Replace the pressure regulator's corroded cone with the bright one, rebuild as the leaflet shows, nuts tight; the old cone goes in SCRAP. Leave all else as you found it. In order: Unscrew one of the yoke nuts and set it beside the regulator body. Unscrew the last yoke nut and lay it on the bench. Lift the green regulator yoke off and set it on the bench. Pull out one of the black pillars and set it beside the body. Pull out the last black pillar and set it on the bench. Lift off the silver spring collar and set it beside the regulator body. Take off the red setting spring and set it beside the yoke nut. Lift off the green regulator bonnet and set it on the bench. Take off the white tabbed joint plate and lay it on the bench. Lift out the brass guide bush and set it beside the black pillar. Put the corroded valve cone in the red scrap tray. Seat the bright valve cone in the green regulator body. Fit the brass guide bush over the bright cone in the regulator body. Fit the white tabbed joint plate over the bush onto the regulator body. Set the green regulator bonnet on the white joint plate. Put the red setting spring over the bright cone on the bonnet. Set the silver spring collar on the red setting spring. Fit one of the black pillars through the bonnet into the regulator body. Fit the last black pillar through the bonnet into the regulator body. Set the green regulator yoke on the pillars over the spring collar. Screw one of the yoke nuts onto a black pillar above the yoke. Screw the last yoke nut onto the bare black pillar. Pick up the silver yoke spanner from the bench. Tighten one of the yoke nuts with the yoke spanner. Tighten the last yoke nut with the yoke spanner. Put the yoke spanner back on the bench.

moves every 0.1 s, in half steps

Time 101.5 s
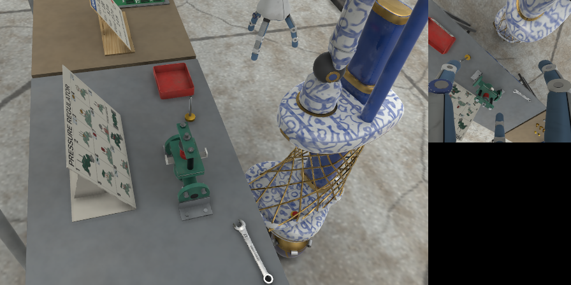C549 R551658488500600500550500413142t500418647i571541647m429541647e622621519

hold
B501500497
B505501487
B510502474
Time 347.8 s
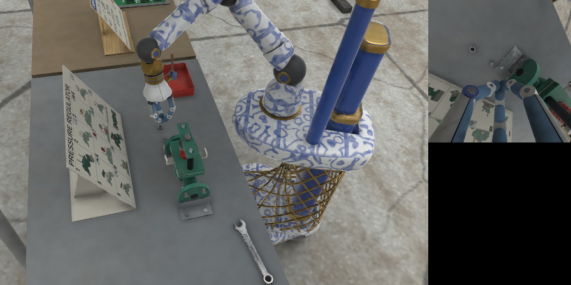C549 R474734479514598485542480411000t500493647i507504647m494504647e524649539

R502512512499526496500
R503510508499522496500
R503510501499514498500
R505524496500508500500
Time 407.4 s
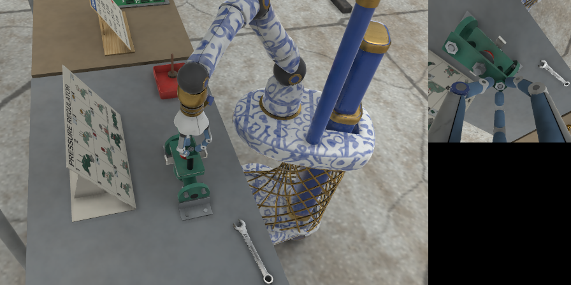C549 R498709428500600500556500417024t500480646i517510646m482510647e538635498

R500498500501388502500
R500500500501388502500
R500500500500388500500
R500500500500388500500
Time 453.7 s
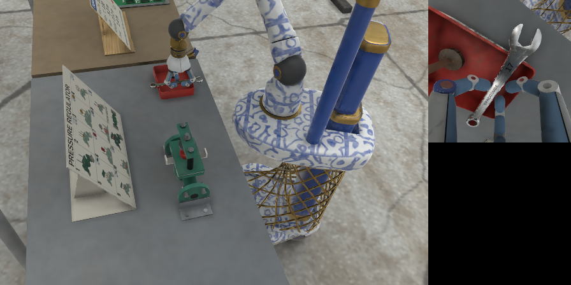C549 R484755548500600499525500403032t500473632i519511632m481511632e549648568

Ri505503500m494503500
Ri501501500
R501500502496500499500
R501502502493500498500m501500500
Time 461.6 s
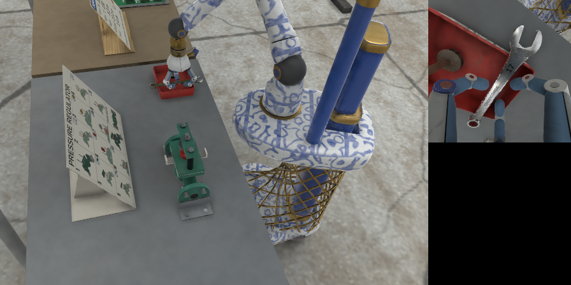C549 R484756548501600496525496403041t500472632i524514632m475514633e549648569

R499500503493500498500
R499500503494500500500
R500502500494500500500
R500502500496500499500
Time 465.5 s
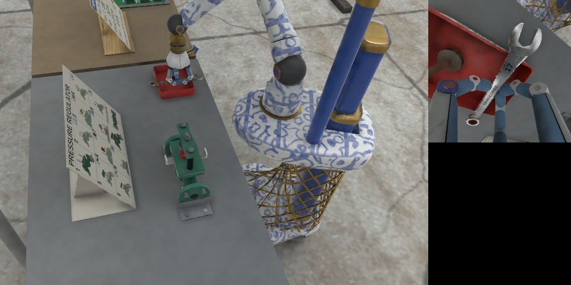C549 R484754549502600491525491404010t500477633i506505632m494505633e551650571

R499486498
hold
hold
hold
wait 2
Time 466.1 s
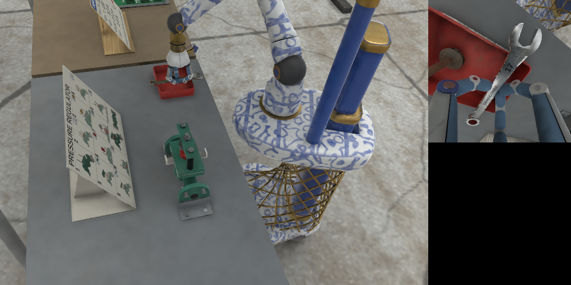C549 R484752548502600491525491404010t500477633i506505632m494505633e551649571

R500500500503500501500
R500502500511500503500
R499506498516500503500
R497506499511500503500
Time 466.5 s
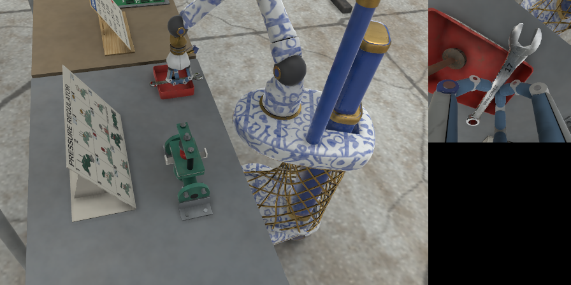C549 R483753548501600499525499403010t500477633i506505632m494505633e550647568

R498506501
R498506501
R498506501
R500506500
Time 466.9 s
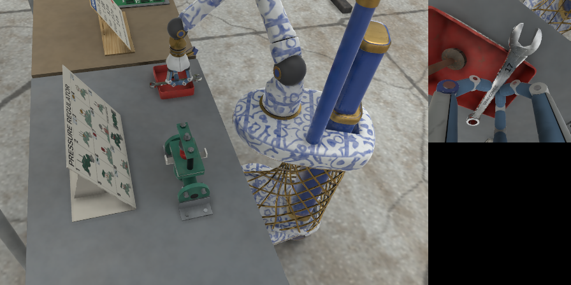C549 R483755549500600500525499403010t500477633i506505632m494505633e549647568

R500504500
R500504500
R500504500
R500498500
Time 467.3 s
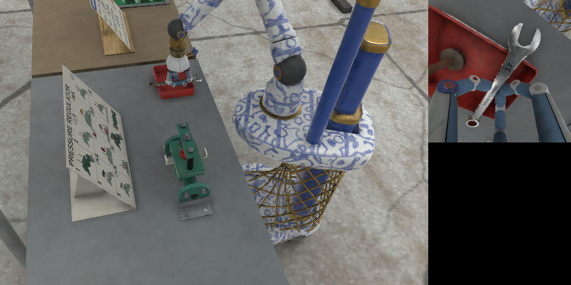C549 R483756549500600500525500403010t500477633i506505632m494505633e548648568

hold
hold
hold
Rt500505498i497496497m504496497
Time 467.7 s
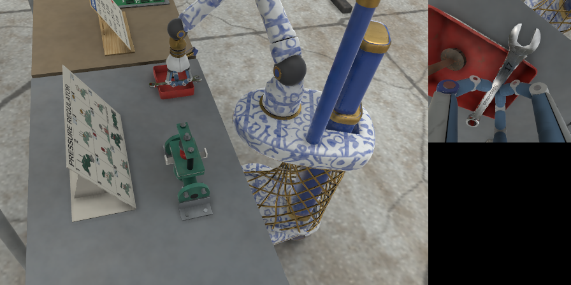C549 R483755549500600500525500403010t500477633i506505632m494505633e549648568

hold
R500502500
Rt500504499i500498498m501498498
Rt500500499i508503499m492503499
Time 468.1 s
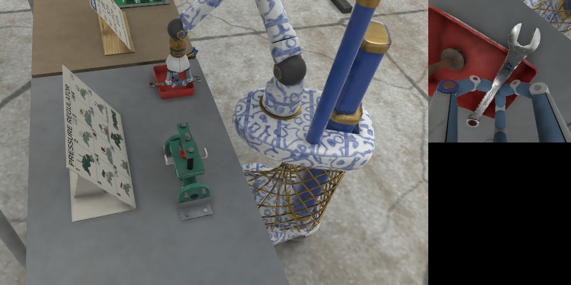C549 R483755549500600500525500403010t500477633i507506632m494505633e548648568

Rt500496500i516508500m483508500
Rt500495500i517508500m482508500
Rt500494501i512506501m487507501
Rt500497500
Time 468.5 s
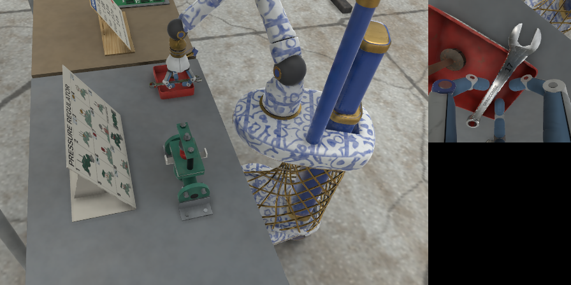C549 R483756549500600500525500403039t500472633i523513632m477513633e548648568

Rt500499500m498501500
R501500502496500499500
R501502502t500501500
R499502503493500498500
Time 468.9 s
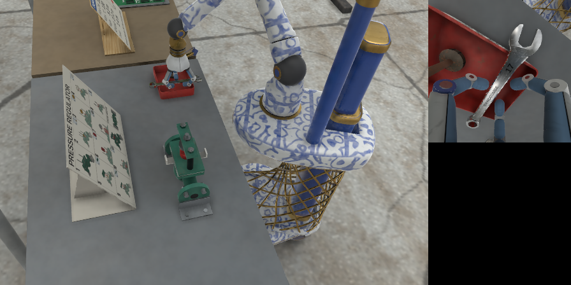C549 R483756549501600497525497403040t500472632i524514632m476514632e549648569

R499502503493498498500
R499504504493498498500
R499504503496500499500
R498502501496500499500
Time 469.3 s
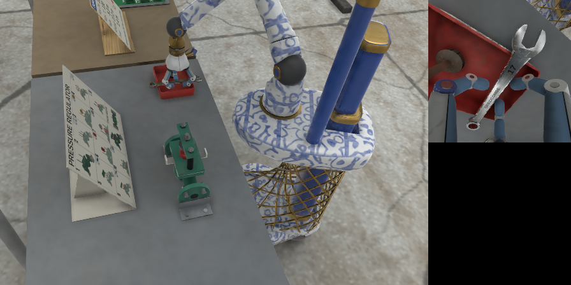C549 R483757549502600493526492404040t500472632i524514632m476514632e549651571

hold
hold
R500500500
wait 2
Rt500501500i499500500m501500500
Rt500505500i496498500m504498500
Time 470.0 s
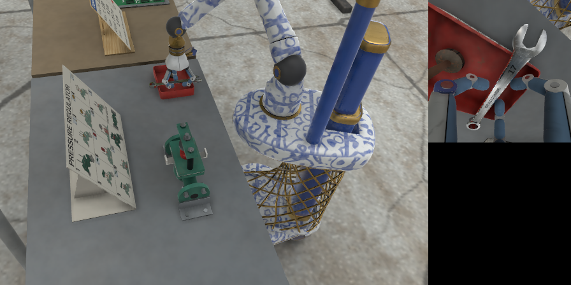C549 R483757549502600492526492404039t500473632i524514632m476514632e549652572

hold
Rt500504500i496498500m504498500
Rt500503500i496498500m504498500
Ri496498500m504498500
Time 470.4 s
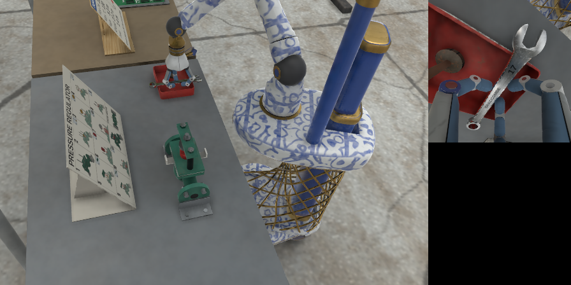C549 R483757549502600492526492404029t500478633i519511633m481511632e549652572

Rt500503500i496497500m504497500
Rt500499500i496497500m504497500
Ri496497500m500499500
Ri495497500m499500500
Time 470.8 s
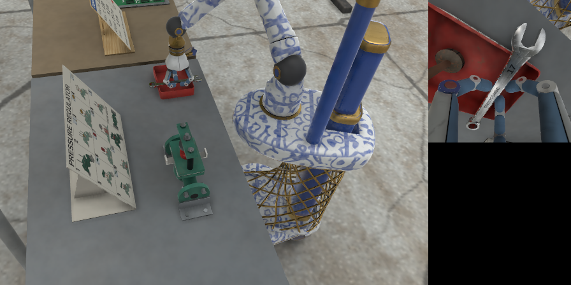C549 R483757549502600492526492404024t500477633i515509633m484509633e549652572

Ri495497500
Ri495497500
Ri495496499
Rt500502499i499498498m501499499
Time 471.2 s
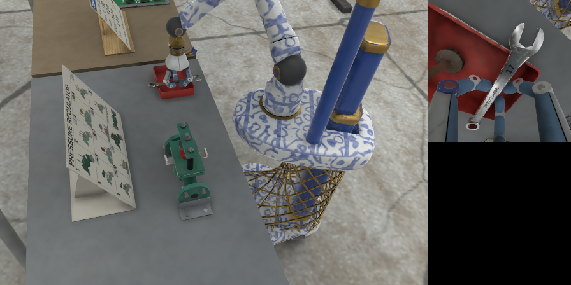C549 R483757549502600492526492404022t500476633i511507634m483510633e549652572

Rt500505498i497497496m504498497
Rt500507497i495496495m507496496
Rt500507497i494495495m507496496
Rm504497498
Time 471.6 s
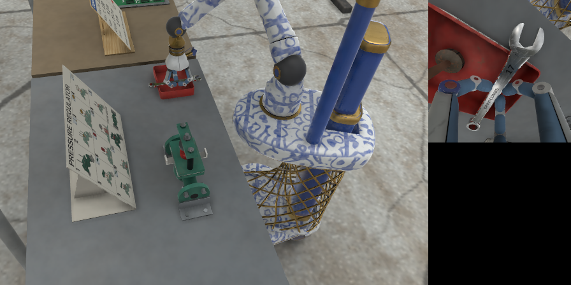C549 R483757549502600492526492404016t500478633i509507631m488508630e549652572

Rt500507497i496494497
hold
Rm501497500
R500498500
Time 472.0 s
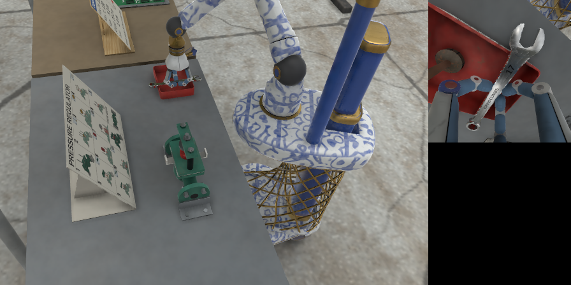C549 R483757549502600492526492404015t500478633i508507631m488508630e549652572

R500494500
R500490500t500507496i498493497
R500488500
R500486500
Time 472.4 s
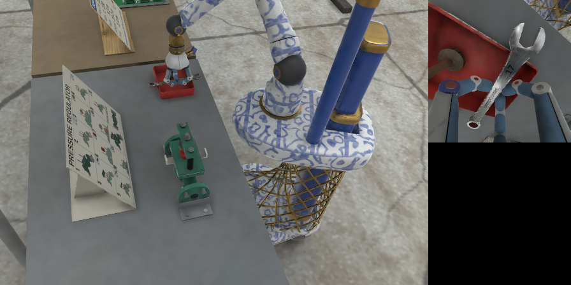C549 R483755549502600492526491404015t500478633i508507632m488508631e550651572

R501486502
R501490502
Rt500507495i499493498m501496498
hold
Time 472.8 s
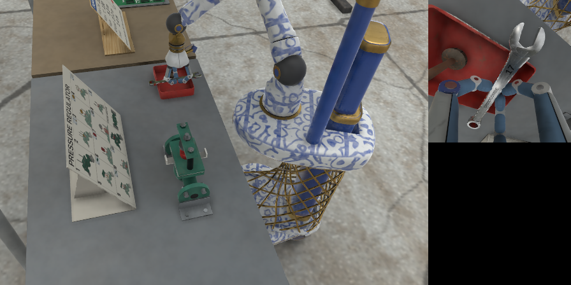C549 R483753549502600492526492404015t500478633i509507632m488508631e550650571

hold
hold
R501488497509500501500m500496499
R501474497516500503500
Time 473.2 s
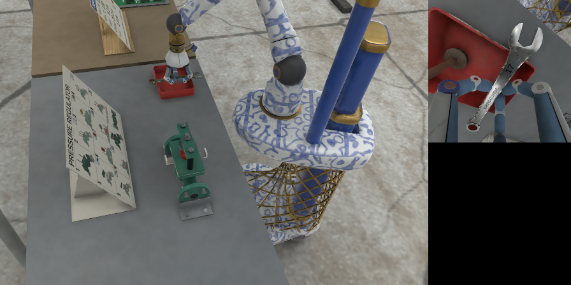C549 R483752549501600496526495404016t500478633i509507632m488507630e550649570

R501460491514502504500
R499450484505504503500
R493440460502508499500
R489434434499510498500
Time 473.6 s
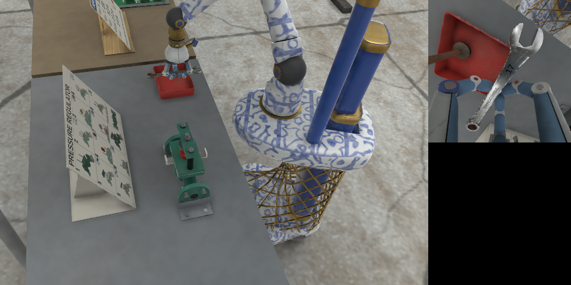C549 R482740543500600500522500402016t500478633i509507632m488507631e552641563

R484436415500512500500t500508495m499497499
R485442410500512500500e486480456
R484446406499512498500e480486460
R483450404499512498500e477488457
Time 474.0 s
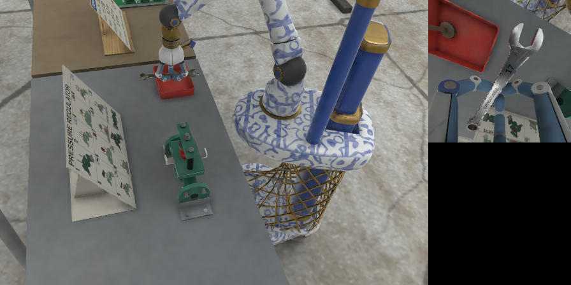C549 R478728524500600500513500401016t500478632i509507632m488507630e550637553

R482454403500514500500e474490454
R484456400498514501500
R481456399498512501500m499496500
R481458399498512501500
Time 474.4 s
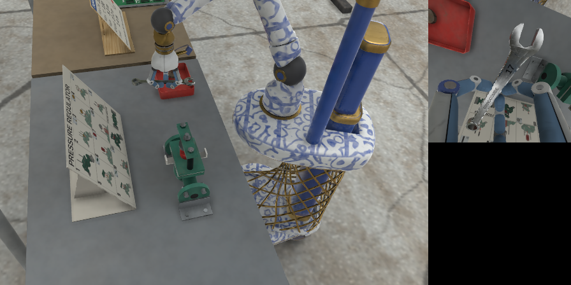C549 R474719502500600500503500400016t500478632i509507632m487507631e544635542

R483460398500512500500
R483462398500512500500
R481464399498512501500
R481468399498512501500e454520450
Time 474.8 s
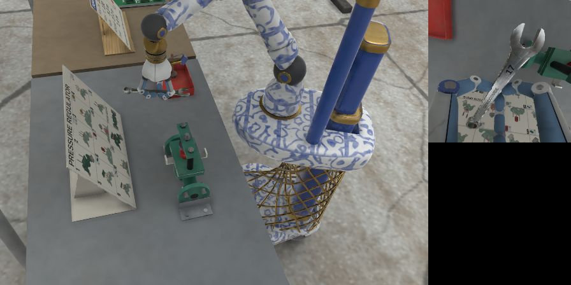C549 R470711480500600500494500400016t500478632i509507632m487507631e535637531

R483472404498512501500
R485480416498510501500
R491490440498506501500
R494500464500504500500
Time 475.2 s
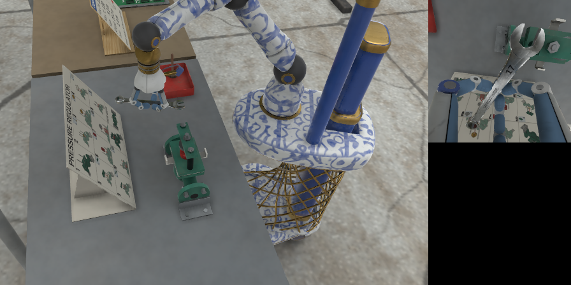C549 R467708464501600500488500401016t500478632i509507632m487507631e527641521

R497502484
hold
R501498502499500503500
hold
